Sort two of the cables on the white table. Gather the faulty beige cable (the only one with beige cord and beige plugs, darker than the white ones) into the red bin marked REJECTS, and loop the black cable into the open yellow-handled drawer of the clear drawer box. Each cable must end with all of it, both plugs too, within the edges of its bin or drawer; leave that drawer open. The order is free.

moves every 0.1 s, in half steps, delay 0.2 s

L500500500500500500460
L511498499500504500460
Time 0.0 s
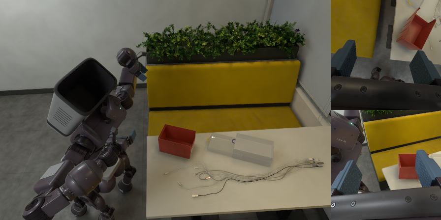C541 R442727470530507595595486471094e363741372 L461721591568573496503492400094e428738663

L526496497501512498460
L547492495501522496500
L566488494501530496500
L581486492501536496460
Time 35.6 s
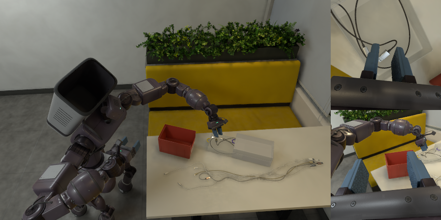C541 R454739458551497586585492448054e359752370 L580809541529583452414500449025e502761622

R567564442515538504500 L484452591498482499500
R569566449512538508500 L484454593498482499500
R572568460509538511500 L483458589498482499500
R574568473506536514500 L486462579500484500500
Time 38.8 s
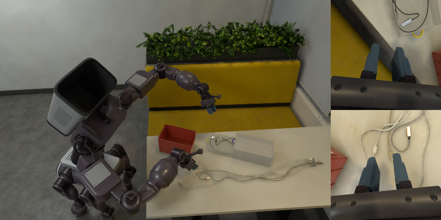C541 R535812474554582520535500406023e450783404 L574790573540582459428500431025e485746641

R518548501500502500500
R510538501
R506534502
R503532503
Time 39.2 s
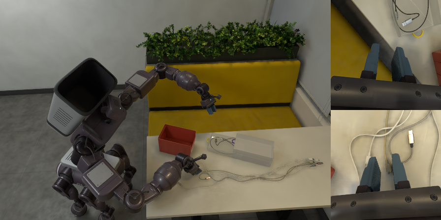C541 R540824475554582519534500406023e452788408 L574790573540582459428500431025e485746641

R502528501
R501518498
hold
hold
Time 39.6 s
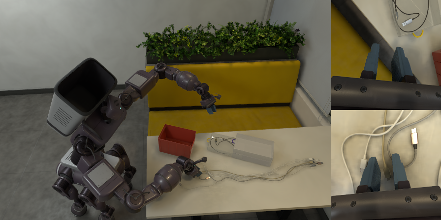C541 R541829475554582520534500406023e451790409 L574790573540582459428500431025e484746641

hold
R501508498500500500477
hold
hold
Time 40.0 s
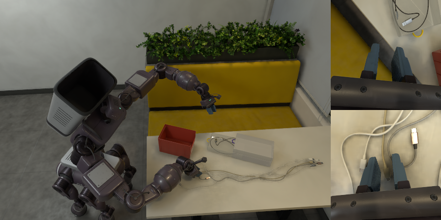C541 R541829475554582520534500406023e451790409 L574790574540582459428500431025e485746641

hold
hold
hold
hold
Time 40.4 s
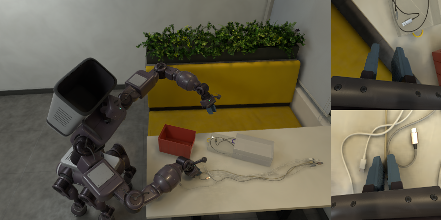C541 R541829475554582520535500406009e451790408 L574790573540582459428500431025e485746641

hold
R487498494
R470486489
R449474483499500502500
R431466478
R412470473499500504500
R399472467
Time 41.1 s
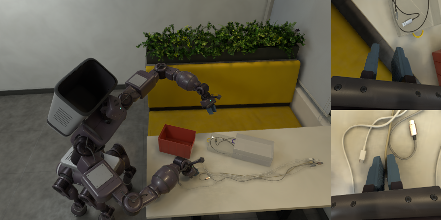C541 R536827473554582519534500406009e448789404 L574790573540582459428500431025e485746641

R395464468
R399452469499498502500
R408438472500498500500
R420424475503498497500
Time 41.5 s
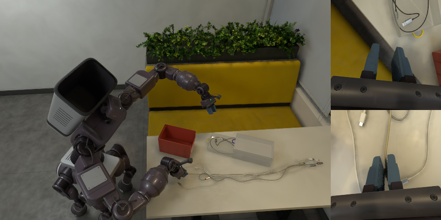C541 R514818467553582519534500406009e434783389 L574790573540582459428500431025e485746641

R431410478504498493500
R442398483505498491500
R448394485505500491500
R452394486503500490500
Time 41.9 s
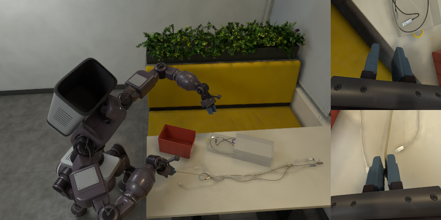C541 R498802462556580521536500407009e423773380 L574790573540582459428500431025e485746641

R458390486503500488500 L500500500
R464388488506498487500
R472386490506498487500
R477384493506500487500
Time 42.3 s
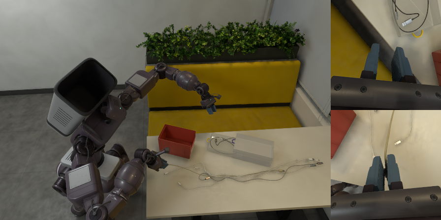C541 R489780459562575523535500407009e415761375 L574790573540582459428500431025e485746641

R483382495504500485500e480444496
R488382497507500483500e484448499
R494382498507500483500
R498382499507502483500
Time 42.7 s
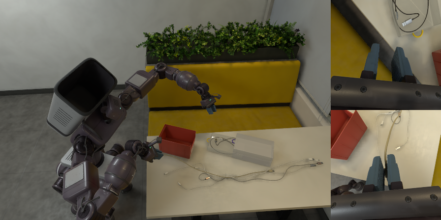C541 R485759458568569526536500407009e412752374 L574790573540582459428500431025e485746641

R502382501505502483500
R502380501507502483500
R502378501507500483500
R502380501507500483500
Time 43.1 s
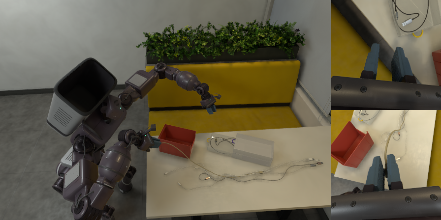C541 R484732457577558528535499406009e413742376 L574790573540582459428500431025e485746641

R502380501506502481500e522458519
R501380502507502481500e521456521
R502378501507502481500e521454523
R500380500507500483500
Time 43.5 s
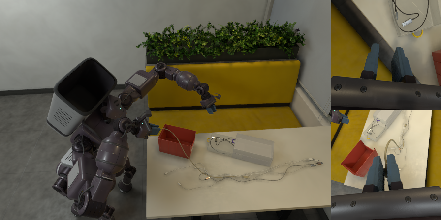C541 R484710457582548530535500406009e417737378 L574790573540582459428500431025e485746641

R502382501505500483500
R504380501506502481500
R510378503506504479500
R517380507509504476500
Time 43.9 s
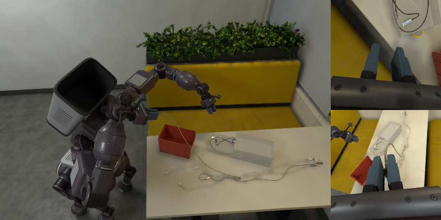C541 R484686457587537532534500406009e422728383 L574790573540582459428500431025e485746641

R535392514510506472500
R553406519511508468500
R562422522509510467500
R560436522509510469500
